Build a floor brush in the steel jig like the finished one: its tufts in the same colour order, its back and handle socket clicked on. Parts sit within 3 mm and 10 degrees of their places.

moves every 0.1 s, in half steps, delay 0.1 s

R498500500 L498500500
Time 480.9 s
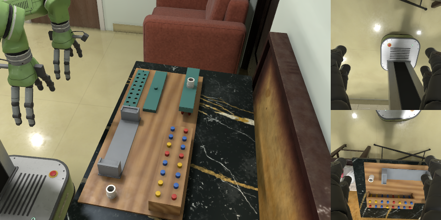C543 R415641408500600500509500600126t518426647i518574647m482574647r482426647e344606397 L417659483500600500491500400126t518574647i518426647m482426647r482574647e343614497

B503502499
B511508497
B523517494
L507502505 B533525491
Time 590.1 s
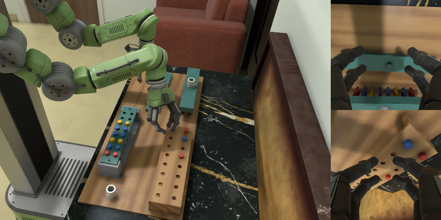C543 R513686429520591463587501550023t518480647i518519647m482519646r482481646e426639433 L488689511500600500517500598071t518543646i518457646m482457646r482543646e415647519

R568510481
R540518489
R517528495
R504532499
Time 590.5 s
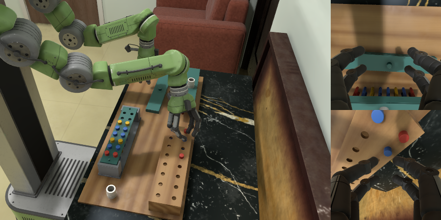C543 R528689425520591463587501550023t518480647i518519647m482519646r482481646e439631433 L489689511500600500517500598071t518543646i518457646m482457646r482543646e414647519

R498522500
hold
hold
hold
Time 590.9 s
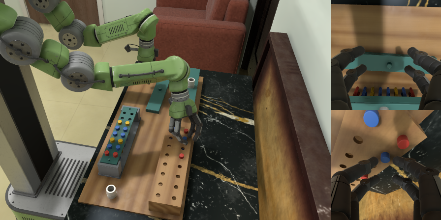C543 R529693425521591463587500550023t518480647i518519647m482519646r482481646e440630433 L488689511500600500517500598071t518543646i518457646m482457646r482543646e414647519

R496500499t500503500i500497500m500498500r500502500
R496502499t500505500i500495500m500495500r500504500
Rt500505500i500495500
Rt500505500i500495500m500495500r500504500
Rt500501500i500499500m500499500r500502500
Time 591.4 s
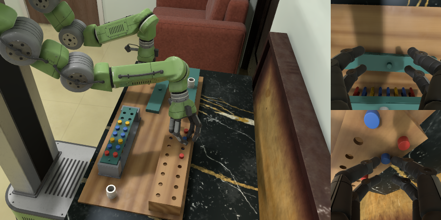C543 R529694425521591464587500550015t518485647i518516647m482516647r482484646e440631433 L488689511500600500517500598071t518543646i518457646m482457646r482543646e414647519

R498494500t500504498i500494497m500495498r500504498
R498472500t500507496i500489495m500491496r500509496
R498446500t500507497r500508497
R496420499
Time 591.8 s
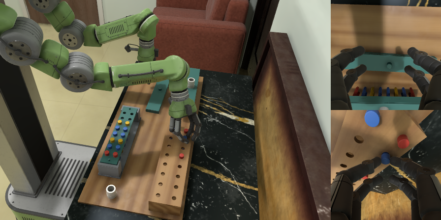C543 R529691425521591464587500550012t518486646i518514646m482511645r482488645e440631433 L489689511500600500517500598071t518543646i518457646m482457646r482543646e414647519

R489408502i500491497
R463432514
R432470529t500507498
R412494538
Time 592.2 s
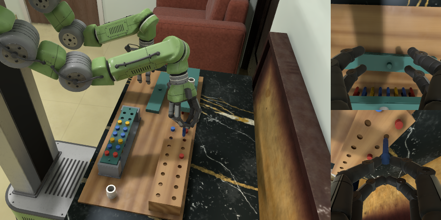C543 R526675426522591464586499550011t518486646i518514646m482507643r482493643e437631433 L489689511500600500517500598071t518543646i518457646m482457646r482543646e414647519

R406498539
R406500539
R406502541
R406502541
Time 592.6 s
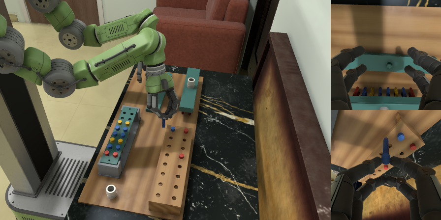C543 R506674435522591464586499550011t518487646i518514646m482507643r482493643e422639435 L488689511500600500517500598071t518543646i518457646m482457646r482543646e415647519

R406502539
R408502539
R413504536
R435512528
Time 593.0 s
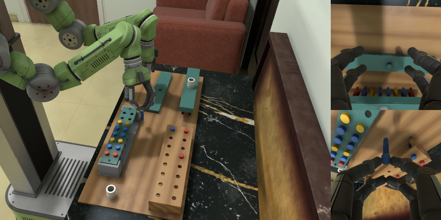C543 R487674444522591464586499550011t518487646i518514646m482507643r482493643e408643434 L488689511500600500517500598071t518543646i518457646m482457646r482543646e415647519

R459520515
R481516507
hold
hold
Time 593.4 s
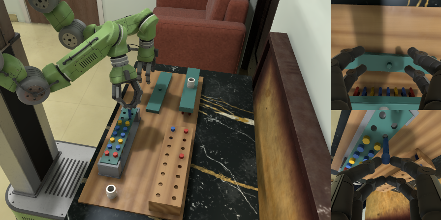C543 R477677448521591463587500550011t518487646i518514646m482507643r482493643e401645433 L488689511500600500517500598071t518543646i518457646m482457646r482543646e415647519

hold
R496506499
R494516499
R496526497
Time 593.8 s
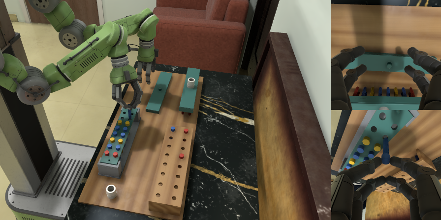C543 R477678448521591463587500550011t518487646i518514646m482507643r482493643e401645433 L488689511500600500517500598071t518543646i518457646m482457646r482543646e415647519

R498534498
R500542500
R500544502
R498538500
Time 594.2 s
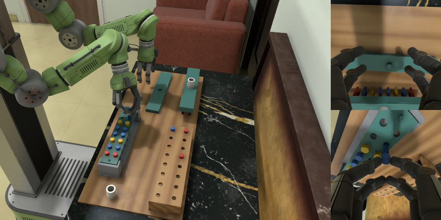C543 R477685448521591463587500550011t518487646i518514646m482507643r482493643e400647432 L488689511500600500517500598071t518543646i518457646m482457646r482543646e415647519

R498526500
R498512500
R498504500
hold
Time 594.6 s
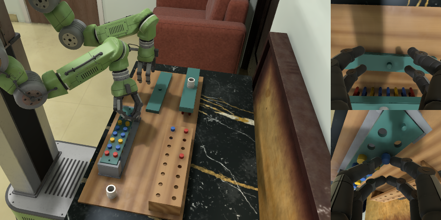C543 R477691448521591463587500550011t518487646i518514646m482507643r482493643e399648431 L488689511500600500517500598071t518543646i518457646m482457646r482543646e415647519

hold
R498500500t500505498i500493498m500499500
R498502500t500502499i500497499r500501500
Rt500499500i500501500m500501500r500499500
Rt500498500i500501500m500501500r500498500
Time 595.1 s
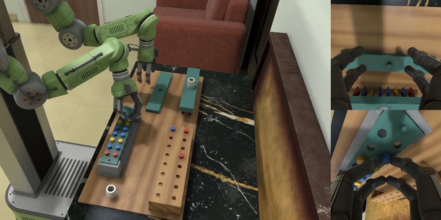C543 R477692448521591463587500550012t518487646i518514646m482507644r482493644e399648431 L488689511500600500517500598071t518543646i518457646m482457646r482543646e415647519

Rt500498500i500502500m500502500r500497500
R498494498t500498500i500502500m500503500r500497500
R500474498t500496500i500504500m500505500r500496500
R507458497i500503500m500507502r500494502
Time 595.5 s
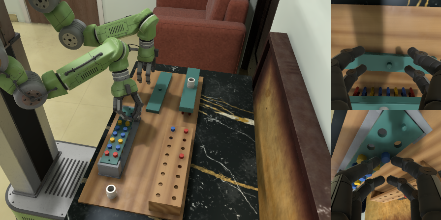C543 R477691448521591463587500550017t518484647i518517647m482509643r482490644e399648431 L488689511500600500517500598071t518543646i518457646m482457646r482543646e415647519

R534466490m500508502r500493502
R564484482m500507502r500494502
R583496477r500496502
R593500475m500503501r500497501
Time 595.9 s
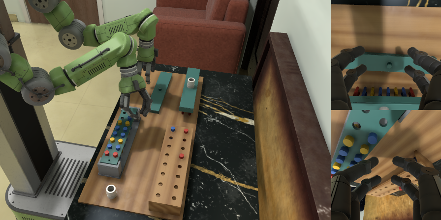C543 R487685445521591463587500550023t518481647i518519647m482517645r482483646e405646433 L488689511500600500517500598071t518543646i518457646m482457646r482543646e415647519

R594502473
R594502473
R587500476
R574502480
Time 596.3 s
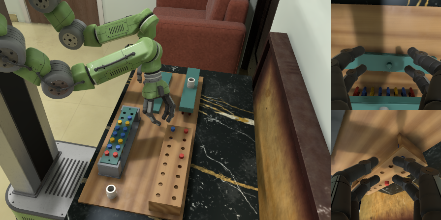C543 R508686440520591463587501550023t518481647i518519647m482519646r482481646e421641436 L489689511500600500517500598071t518543646i518457646m482457646r482543646e415647519

R551512486
R530522491
R513528496
R502528498
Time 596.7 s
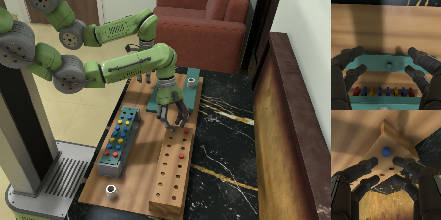C543 R518690437520591463587501550023t518481647i518519647m482519646r482481646e431636437 L489689511500600500517500598071t518543646i518457646m482457646r482543646e414647519

R498518500
hold
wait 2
R498500498t500505500i500495500m500496500r500504500
R496504497
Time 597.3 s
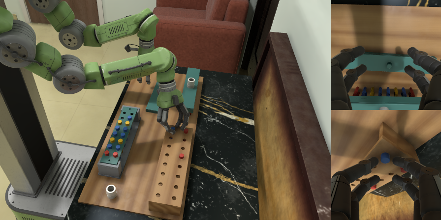C543 R518693437521591463587500550023t518481647i518519647m482519646r482481646e431636437 L488689511500600500517500598071t518543646i518457646m482457646r482543646e414647519

Rt500505500i500495500r500504500
Rt500504500i500496500m500496500r500505500
Rt500501500m500499500r500501500
R498494500t500504498i500493497m500495498r500506498
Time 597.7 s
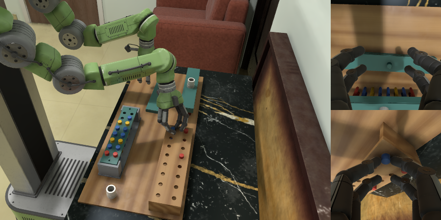C543 R518694437521591463587500550014t518486647i518515647m482515646r482485646e431636437 L488689511500600500517500598071t518543646i518457646m482457646r482543646e415647519

R498472500t500507497i500489496m500492497r500508497
R498446498
R498418500t500508497i500490496m500494498r500506498
R492406501
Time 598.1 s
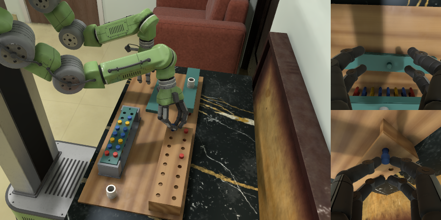C543 R518688437521591464587500550011t518486646i518514646m482508644r482492644e431636437 L489689511500600500517500598071t518543646i518457646m482457646r482543646e415647519

R458434509r500502499
R422470519
R401492524
R392498526
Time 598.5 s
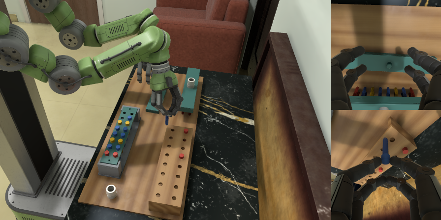C543 R510674439522591464586499550011t518487646i518514646m482507644r482493644e426638437 L489689511500600500517500598071t518543646i518457646m482457646r482543646e415647519

R390502526
R392502526
R394502527
R400504526
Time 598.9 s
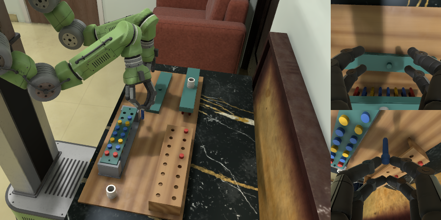C543 R487674445522591464586499550011t518487646i518514646m482507644r482493644e408644435 L488689511500600500517500598071t518543646i518457646m482457646r482543646e415647519

R424512518
R450520510
R475516504
hold
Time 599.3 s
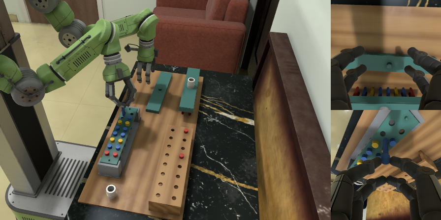C543 R470676449522591464587499550011t518487646i518514646m482507644r482493644e397646431 L488689511500600500517500598071t518543646i518457646m482457646r482543646e415647519

hold
R498500500
hold
hold
hold
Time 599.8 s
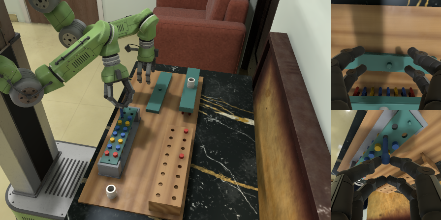C543 R469677449521591463587500550011t518487646i518514646m482507644r482493644e397646431 L488689511500600500517500598071t518543646i518457646m482457646r482543646e415647519

R498500502
hold
hold
hold
R498506498
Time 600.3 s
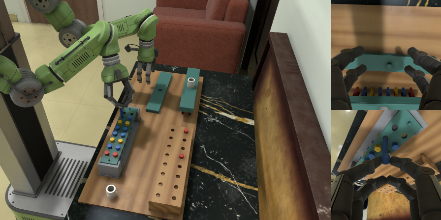C543 R469677449521591463587500550011t518487646i518514646m482507644r482493644e397646431 L488689511500600500517500598071t518543646i518457646m482457646r482543646e415647519

R501514496
R501524496500500498500
R498534500
R498542502
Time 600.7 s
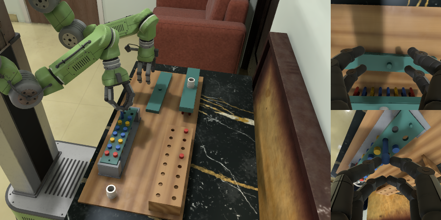C543 R470682449521591463587500550011t518487646i518514646m482507644r482493644e396647430 L488689511500600500517500598071t518543646i518457646m482457646r482543646e415647519

R498544502
R496538499
R498526500
R498514500
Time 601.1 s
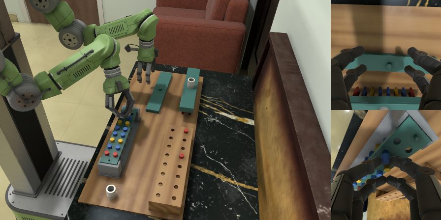C543 R470690449521590463587500550011t518487646i518514646m482507644r482493644e394649429 L488689511500600500517500598071t518543646i518457646m482457646r482543646e415647519

hold
hold
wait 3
R498498498
hold
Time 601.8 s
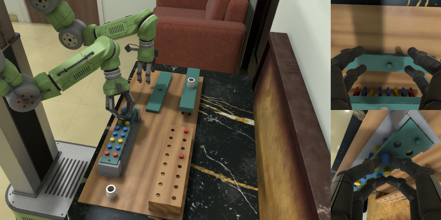C543 R470691449522591464587499550011t518487646i518514646m482507644r482493644e394649429 L488689511500600500517500598071t518543646i518457646m482457646r482543646e415647519

hold
hold
R498502500t500504499i500495498m500499500r500501500
R498504500t500501500i500499500m500499500r500501500
Rt500499500i500501500m500501500r500499500
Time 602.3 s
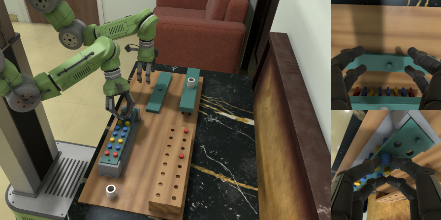C543 R470692449521591463587500550012t518486647i518514647m482507644r482493644e394649429 L488689511500600500517500598071t518543646i518457646m482457646r482543646e415647519

R500500498t500498500i500502500m500502500r500498500
Rt500498500i500502500m500503500r500497500
R498492500t500497500i500503500m500504500r500497500
R500472498t500496500i500504500m500507501r500493501
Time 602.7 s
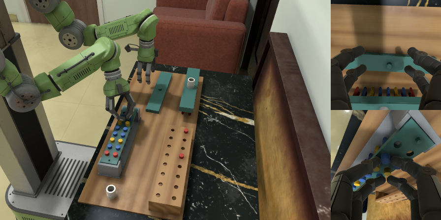C543 R470692449521591463587500550016t518484647i518516647m482509644r482491644e394649429 L488689511500600500517500598071t518543646i518457646m482457646r482543646e415647519

R508456491m500508502r500492502
R531466471500504500500m500507502r500492502
R557486453500510500500m500505502
R573496441500512500500r500497501
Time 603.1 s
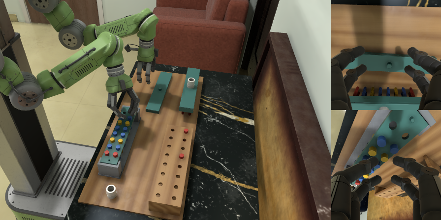C543 R475685445521591463588499548023t518481647i518520647m482517646r482483646e396648430 L488689511500600500517500598071t518543646i518457646m482457646r482543646e415647519

R580498436498512500500r500498501
R580500432498512500500
R580502434500512500500
R580500434500512498500
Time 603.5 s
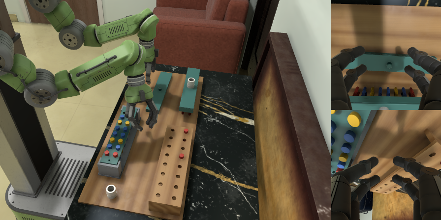C543 R492686431516591461592501540024t518480647i518520647m482519646r482481647e409646431 L489689511500600500517500598071t518543646i518457646m482457646r482543646e415647519

R582500433500512498500
R580500432500512498500
R580500434500510498500
R577500438500510498500
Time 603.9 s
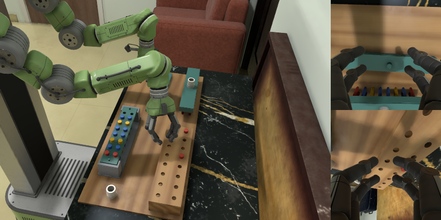C543 R510686416512591460595501531024t518480647i518520647m482519647r482481647e425640430 L488689511500600500517500598071t518543646i518457646m482457646r482543646e415647519

R570502443498510498500
R549510460498508498500
R528518476
R510528491
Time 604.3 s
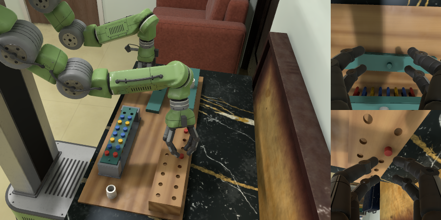C543 R524688405509591459597501524024t518480647i518520647m482519647r482481647e440631426 L489689511500600500517500598071t518543646i518457646m482457646r482543646e414647519

R500530498
R498518500
hold
R498500500
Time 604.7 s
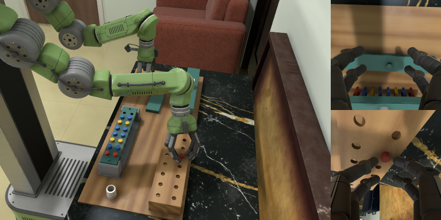C543 R525693405510590459597500524024t518480647i518520647m482519647r482481647e441630426 L488689511500600500517500598071t518543646i518457646m482457646r482543646e414647519

hold
Rt500503500i500497500m500497500r500503500
R498502500t500506500i500494500m500495500r500505500
R498504502r500506500
Rt500505500i500494500m500495500r500505500
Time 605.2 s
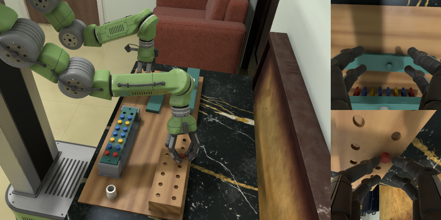C543 R525694405510590459597500524016t518484647i518517647m482516647r482484647e441630426 L488689511500600500517500598071t518543646i518457646m482457646r482543646e414647519

Rt500504498i500495498m500495498r500505498
Rt500507497i500490496m500491497r500509496
R496494499i500490495m500492496r500509496
R496472499t500507498i500489496m500493498
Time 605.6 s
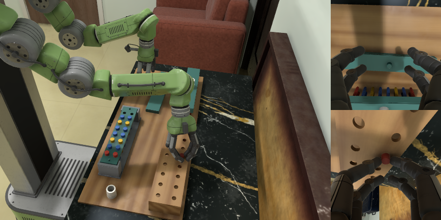C543 R525694405510590459597500524012t518487646i518514647m482509645r482491644e441630426 L488689511500600500517500598071t518543646i518457646m482457646r482543646e414647519

R498446500
R498418500t500507497m500497499
R491406503i500490496
R467432527
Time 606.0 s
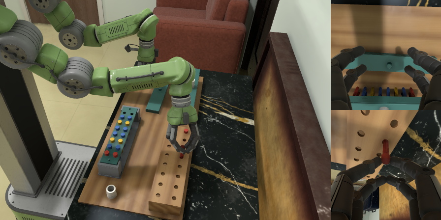C543 R524680405511590459597500525011t518487647i518514646m482507644r482493644e441630426 L488689511500600500517500598071t518543646i518457646m482457646r482543646e414647519

R440470555
R425492571
R420498576
R416502577
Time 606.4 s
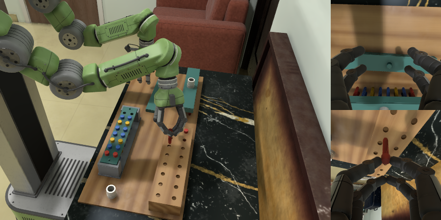C543 R512674417511590459597499525011t518487646i518514646m482507644r482493644e432635430 L488689511500600500517500598071t518543646i518457646m482457646r482543646e414647519

R416502575
R418502575
R418502575
R418502575
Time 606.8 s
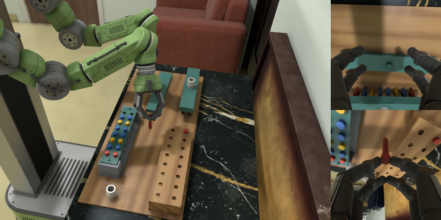C543 R494674433511590459597499525011t518487646i518514646m482507644r482493644e419640434 L488689511500600500517500598071t518543646i518457646m482457646r482543646e415647519

R418502575502502500500e452490510 Le502502500
R418502575
R421502570
R440512553500500502500
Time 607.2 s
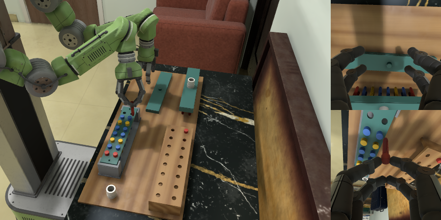C543 R477674450512591459597499524011t518487646i518514646m482507644r482493644e408640436 L489689511500600500517500598071t518543646i518457646m482457646r482543646e415647519

R462520532
R481516515
R493506505
hold
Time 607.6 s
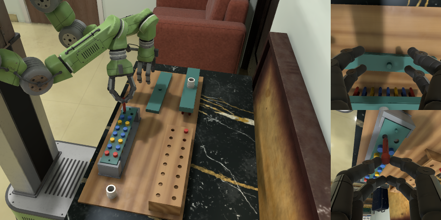C543 R470677456511590459597499524011t518487646i518514646m482507644r482493644e404639437 L488689511500600500517500598071t518543646i518457646m482457646r482543646e415647519

hold
R496506499
R496514499e498504498
R498524500e496504497
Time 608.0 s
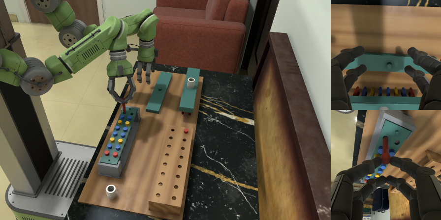C543 R470678456511590459597500524011t518487646i518514646m482507644r482493644e404639437 L488689511500600500517500598071t518543646i518457646m482457646r482543646e415647519

R498534498
R498542498
R498544500
R498538500
